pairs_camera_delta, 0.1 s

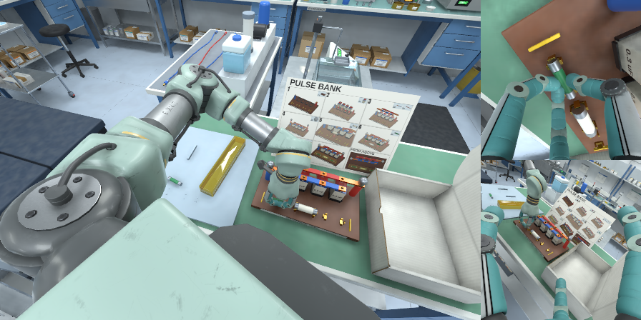R 375 227 206, -33 -66 68, 94 -18 28, 142, tips 0 -82 147, 71 41 147, -71 41 147. L 126 135 658, 1 63 78, 27 -75 60, 5, tips 0 15 145, 7 -6 144, -3 -6 145. Base. Head 39 51. Camera 635, 0 -63 -78

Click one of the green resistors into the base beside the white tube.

R: position x=-1 y=+0 z=-1 rotation rx=+0.0 ry=+0.1 rz=+0.0 | L: position x=-1 y=+1 z=+0 rotation rx=-0.1 ry=+0.0 rz=+0.1 grip=+32 thumb thumb_x=+0 thumb_y=-26 thumb_z=-17 index index_x=-27 index_y=+17 index_z=-26 middle middle_x=+28 middle_y=+20 middle_z=-30 | base forward=+0 left=+0 turn_left=+0.0
